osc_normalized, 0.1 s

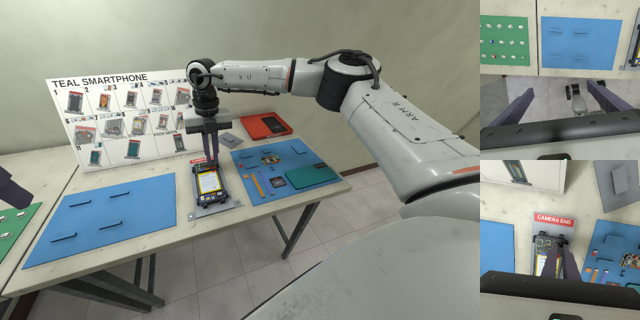R 538 -149 47, -6 5 -100, -17 -98 -4, 12. L 418 249 208, 0 0 -100, 0 -100 0, 128. Head -28 42. Camera 143 -40 407, 65 -35 -67, -48 -88 0

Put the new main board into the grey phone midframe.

[0.001, -0.002, -0.013, 0.000, 0.000, 0.000, 0.90, 0.000, 0.000, 0.000, 0.000, 0.000, 0.000, -1.00, 0.000, 0.000]
